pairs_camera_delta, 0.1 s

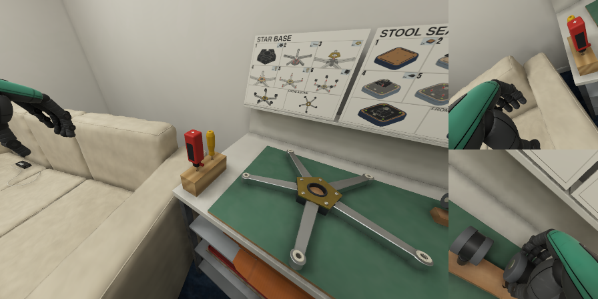R 742 162 366, -6 86 50, 59 -37 72, 41, tips 17 18 124, 21 75 125, 4 73 125, -12 74 122, -28 71 109. L -364 -21 307, 1 84 54, -20 53 -83, 62, tips 15 -8 124, 21 -85 126, 4 -85 125, -12 -86 122, -27 -88 109. Base. Head 0 20. Camera 432, 0 -84 -54

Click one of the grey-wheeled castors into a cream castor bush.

R: position x=+0 y=-8 z=-5 rotation rx=+0.1 ry=+0.0 rz=-0.1 grip=-15 thumb thumb_x=+3 thumb_y=+45 thumb_z=-17 index index_x=-1 index_y=-26 index_z=-8 middle middle_x=+0 middle_y=-13 middle_z=-4 ring ring_x=+0 ring_y=-7 ring_z=-1 little little_x=+0 little_y=+0 little_z=+0 | L: position x=+0 y=+0 z=+0 grip=-1 thumb thumb_x=-1 thumb_y=+1 thumb_z=+0 index index_x=+0 index_y=+0 index_z=+0 middle middle_x=+0 middle_y=+0 middle_z=+0 ring ring_x=+0 ring_y=+0 ring_z=+0 little little_x=+0 little_y=+1 little_z=+0 | base forward=+0 left=+0 turn_left=+0.0
